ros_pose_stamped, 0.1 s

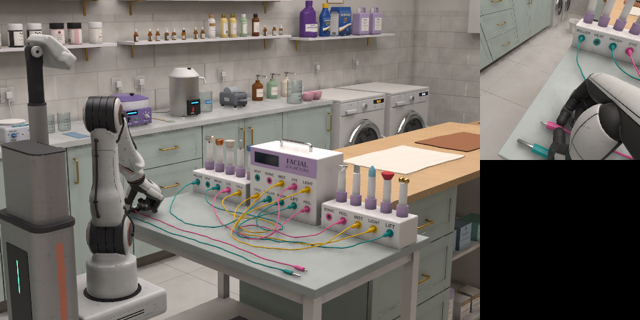R 417 365 0, -8 42 -90, 100 4 -7, 0, tips 24 51 155, 26 78 157, 9 61 102, -14 57 91, -30 56 82. Base. Camera -1011 -1597 746, 69 69 -22, 70 -71 0
pose: {position: {x: 0.4175, y: 0.3647, z: 0.0001}, orientation: {x: -0.680, y: -0.699, z: -0.126, w: 0.181}}
gripper: {position: 0.0000}
thumb: {thumb_x: 0.0241, thumb_y: 0.0511, thumb_z: 0.1545}
index: {index_x: 0.0262, index_y: 0.0775, index_z: 0.1567}
middle: {middle_x: 0.0092, middle_y: 0.0613, middle_z: 0.1019}
ring: {ring_x: -0.0138, ring_y: 0.0570, ring_z: 0.0908}
little: {little_x: -0.0300, little_y: 0.0562, little_z: 0.0819}
base: {forward: 0.0000, left: 0.0000, turn_left: 0.000}

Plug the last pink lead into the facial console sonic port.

thumb: {thumb_x: 0.0253, thumb_y: 0.0588, thumb_z: 0.1504}
index: {index_x: 0.0279, index_y: 0.0700, index_z: 0.1521}
middle: {middle_x: 0.0092, middle_y: 0.0613, middle_z: 0.0969}
ring: {ring_x: -0.0138, ring_y: 0.0570, ring_z: 0.0868}
little: {little_x: -0.0290, little_y: 0.0572, little_z: 0.0779}
